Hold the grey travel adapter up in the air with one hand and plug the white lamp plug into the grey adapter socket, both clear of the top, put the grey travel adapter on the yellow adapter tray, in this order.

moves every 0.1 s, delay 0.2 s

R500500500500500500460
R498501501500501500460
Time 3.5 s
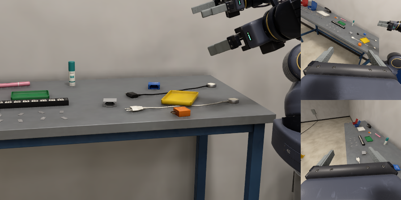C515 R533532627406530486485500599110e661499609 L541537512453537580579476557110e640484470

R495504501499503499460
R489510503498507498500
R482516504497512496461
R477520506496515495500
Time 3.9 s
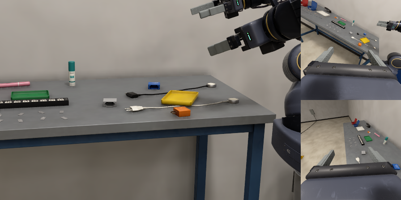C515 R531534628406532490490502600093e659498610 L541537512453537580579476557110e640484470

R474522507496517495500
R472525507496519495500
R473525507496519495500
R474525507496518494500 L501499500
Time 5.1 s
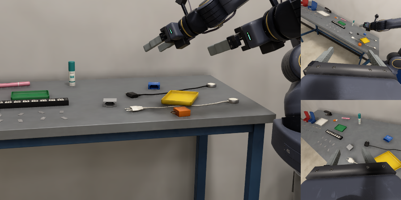C515 R498565636433556548564512576069e598485621 L541537512453537580579476557110e640484470

R475524505496518495500
R475524505495518494500
R476524505495518495500
R476524504496519495500
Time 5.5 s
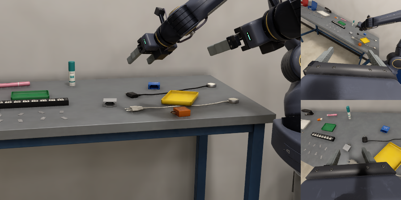C515 R487575639451564559582511556069e576490619 L541537512453537580579476557110e640484470

R476524504496519495500
R476524503496518494500
R477523504496518494500
R478522503496517495500
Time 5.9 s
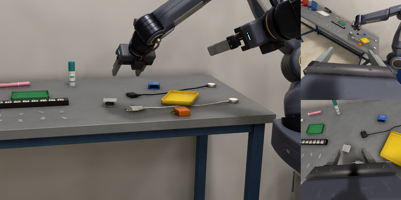C515 R477586641474571565595506531069e556501615 L541537512453537580579476557110e641484470

R479520503496515496500
R483516502497512497500
R489511501498509498500
R495505501499505499500
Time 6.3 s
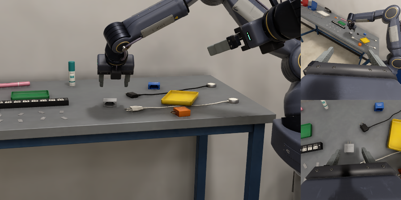C515 R468595642494576565600501509069e542515613 L541537513453537580579476557110e641484470

hold
hold
hold
hold
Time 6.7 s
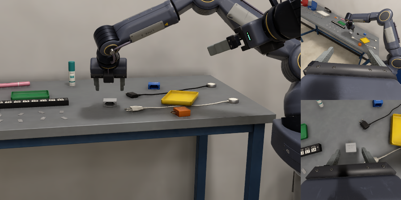C515 R466596642498577564600500504069e539519612 L541537513453537580579476557110e641484470

hold
hold
R502498499
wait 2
R501498500
hold
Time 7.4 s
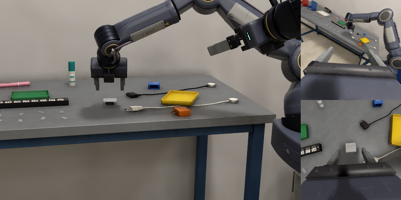C515 R467596642497577564600500505069e539519612 L541537513453537580579476557110e641484470

hold
R501502501
R501505503
R501511507
R500517510
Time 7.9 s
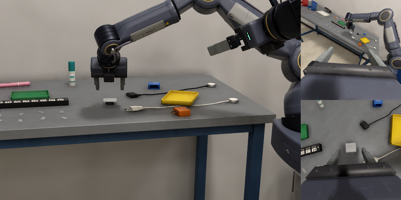C515 R466597642497577564600500505069e539519612 L541537513453537580579476557110e641484470

R500522512
R500523512
R500519510
R500514508
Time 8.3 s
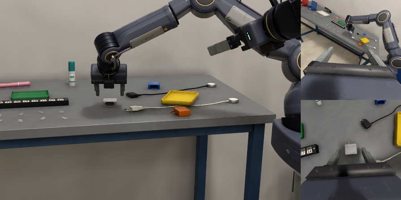C515 R466604646497577564600500505069e537523614 L541537513453537580579476557110e641484470

R501508505
R501505503
hold
hold
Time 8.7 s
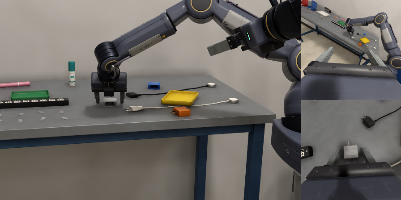C515 R466610649497577564600500505069e536526615 L541537513453537580579476557110e641484470

R501499500500500500460
R501499500500500500460
R501499500500500500460
hold
R501498499500500501460
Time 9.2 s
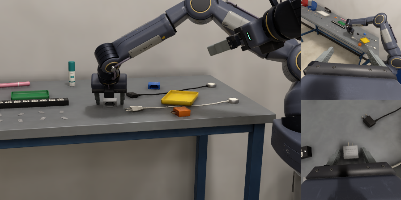C515 R466610650497577564600500505062e536526615 L541537513453537580579476557110e641484470

R501499499500500501460
R501499500500500500490
R501499500500500500490
R501499500500500500490
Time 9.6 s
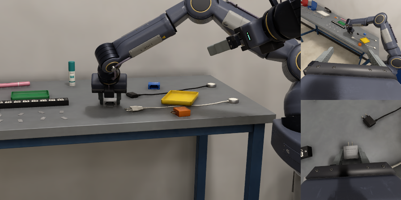C515 R466610650497577564600500505045e536526615 L541537513453537580579476557110e641484470

hold
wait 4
R503492500 L502501503500501500460
R505485500 L502502506499502500460
R506476499500498500500 L503504512498503501460
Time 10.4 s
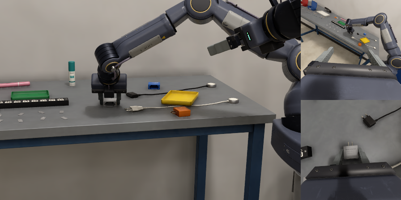C515 R466610650497577564600500505044e536526615 L541537513453537580579476557110e641484470

R508473499501496501500 L503505516498504501500
R508474500502492502500 L504507521498505501500
R507479500503489502500 L504508524497506501500
R505487500504485502500 L504509525496506501500
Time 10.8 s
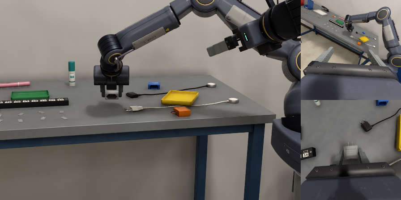C515 R468601650494576565600501509044e542517616 L542539518457538582582478553110e638484470

R504493500504483502500 L504509524496506501460
R504496500504481503500 L505509525497507502460
R504496499504482503500 L504509525497507502470
R504496499504482503500 L504509525497506501500
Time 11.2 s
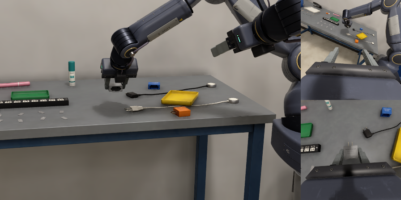C515 R470596650477572565595503531044e549509618 L543543529464542583587482547070e634484471

R504496498504481503500 L504508525497506501500
R504496499504481503500 L504509525497506501500
R504496498504482503500 L504509525497506501500
R504496498505482503500 L504509525496507501500
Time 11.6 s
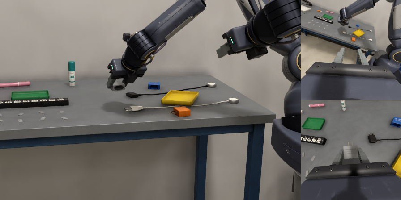C515 R471595649459568561585504552044e554504619 L544547538470545584590485540040e630484472

R505496498505482503500 L504508524496507501500
R505496498504481503500 L504509525497507502500
R505496497503481502500 L504509524497506502500
R507496497503482500500 L504509524497506501500
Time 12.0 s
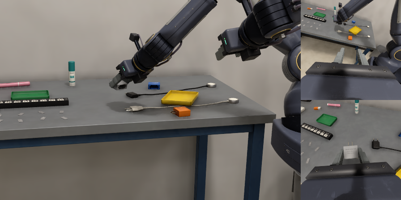C515 R473594649439561551566502575044e561499622 L546551550478549584595489531040e621485475

R509497496502482498500 L505508524497506501500
R512499496501483495500 L505509524497506501500
R515499496500484492500 L504509524497506501500
R517499496499484490500 L504508524497507501500
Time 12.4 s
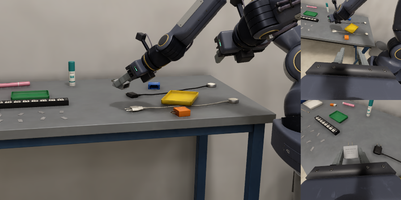C515 R475593648429560538547500588044e566498625 L547555559484552584597491523040e616485478

R518500497498484489500 L504508524496507502500
R518500497498485489500 L504509524497506502500
R518499496499484488500 L504510525497506501500
R519499496499484488500 L504509524497506501500
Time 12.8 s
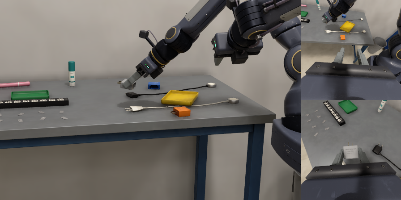C515 R482594646432571519522496597044e574493626 L548559571492557582599495513040e608487484

R519500497498485489500 L504508524496506501500
R519500497498485489500 L504508524497506501500
R520500497499485489500 L504509524497507501500
R523499497499484490500 L504509523497507501500
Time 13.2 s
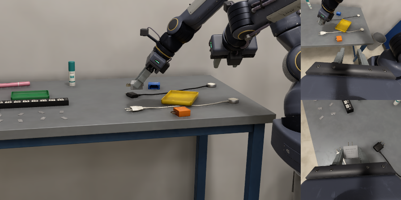C515 R489594645442582502499497600044e576491623 L550563581499560580600496505040e602489492

R526498497498484493500 L504509523497506502500
R532498497498483496500 L505509524497506502500
R536498497498482499500 L504508524497506501500
R539497496497481502500 L504508523497506501500
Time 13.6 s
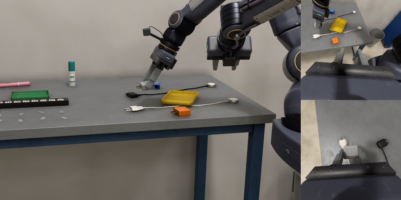C515 R499594643454588489476500597044e580490624 L551567591505564577600498495040e597491500

R541497496497482503500 L504509523497506502500
R542498496497482503500 L504508523497507502500
R542498496497481503500 L504508523497507501500
R542497497497481504500 L503509524497506501500
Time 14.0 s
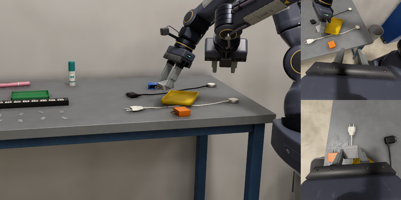C515 R515593642457586474452502587044e588488625 L552572602511568573599499486040e593495510

R544497497496481504500 L504509524497506501500
R544498497497481503500 L504508523497506501500
R544498496497481503500 L504509523496506501500
R544498496497481503500 L504509524496506502500
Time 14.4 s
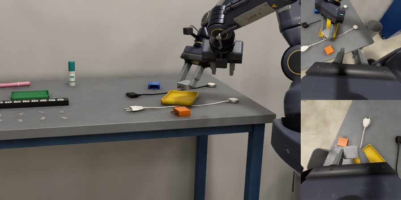C515 R532592640461582459430503571044e592487625 L553575612517571568597500477040e590499520

R543498497497481503500 L503508523497506502500
R540498498497482502500 L503507520498506501500
R535498498497485502500 L503507517498505501500
R527499498498489502500 L502505513499503501500
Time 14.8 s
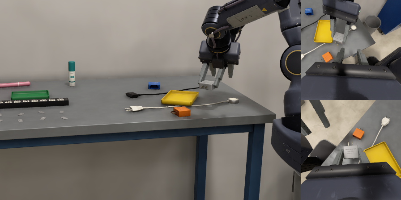C515 R550592639470579446413501550044e593487625 L555579622521575563595500468040e589505530

R518499499499493501500 L502502508499502501500
R510499499 L501500503
hold
R501499499500499500500
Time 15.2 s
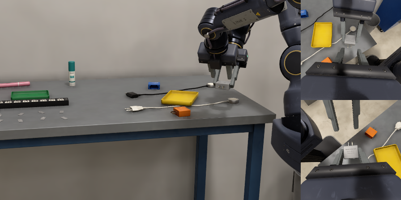C515 R559592638476577440407500538044e593487626 L555581626523576560593500464040e588508534

hold
hold
hold
hold
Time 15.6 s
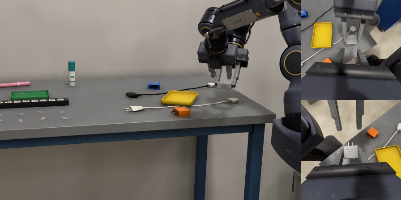C515 R560591638477577440407500536044e593487626 L555581627523577560593500464040e588508535

hold
L502499499
hold
L502499499
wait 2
L502504501
L503510504
L505516508499500499500
L506519510
